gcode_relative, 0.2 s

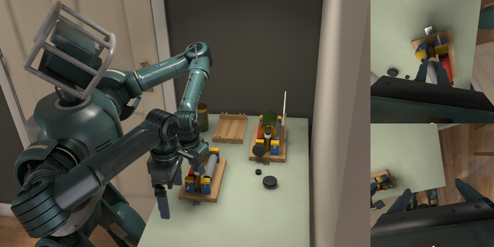R 363 -201 270, 0 -1 -100, 0 -100 1, 110. L 349 114 103, 10 17 -98, -87 50 0, 22. Base. Camera 635 -919 957, -25 81 -53, 97 23 -9

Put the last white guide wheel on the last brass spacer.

T2 G91 G1 X-0.1 Y-0.7 Z-2.2 A0.0 B0.0 C0.0 S0.0
